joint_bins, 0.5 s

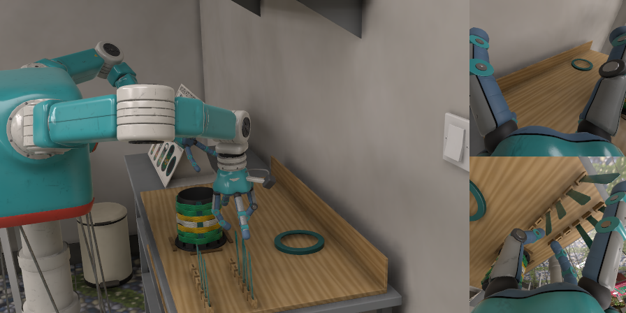R joints 83 85 -90 118 -85 72 54, 394 -364 972, 1 0 -100, -99 10 -1, 17, tips 0 -15 123, 96 0 109, 0 15 123, -96 0 109. L joints 83 65 -113 118 -58 -40 -80, 510 141 1012, 70 -70 -14, -43 -57 70, 126, tips 0 94 109, 92 0 111, 0 -94 110, -95 0 109. Torso joints 474. Base. Camera -1 -1533 1492, 31 91 -29, 94 -34 -4

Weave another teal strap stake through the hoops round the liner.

126 124 116 127 120 116 128 36 128 128 128 128 128 128 128 128 128 128 128 128 128 128 128 128 128 128 128 255 128 128 128 128 128 128 128 128 128 128 128 128 128 128 128 128
